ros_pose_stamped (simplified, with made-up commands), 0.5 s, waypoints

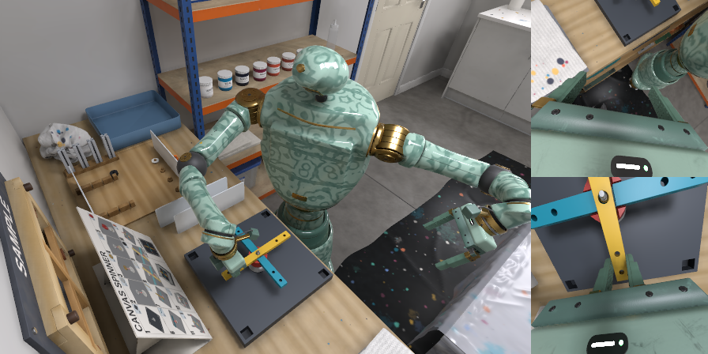R 546 -77 97, -16 8 -98, 47 88 0, 23. L 360 411 274, 15 -54 -83, -96 -27 1, 110. Base. Camera 977 171 934, -68 -26 -68, -39 92 4
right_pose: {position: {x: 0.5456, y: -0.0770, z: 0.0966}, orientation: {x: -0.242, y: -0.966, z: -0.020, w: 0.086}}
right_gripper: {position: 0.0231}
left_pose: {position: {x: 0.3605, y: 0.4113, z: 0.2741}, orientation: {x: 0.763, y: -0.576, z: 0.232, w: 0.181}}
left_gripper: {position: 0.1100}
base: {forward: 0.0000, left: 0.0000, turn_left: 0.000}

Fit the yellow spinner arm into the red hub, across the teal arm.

right_pose: {position: {x: 0.5438, y: -0.0763, z: 0.0953}, orientation: {x: -0.243, y: -0.966, z: -0.019, w: 0.082}}
right_gripper: {position: 0.0130}
left_pose: {position: {x: 0.3607, y: 0.4112, z: 0.2740}, orientation: {x: 0.763, y: -0.576, z: 0.232, w: 0.181}}
base: {forward: -0.0001, left: 0.0000, turn_left: 0.000}
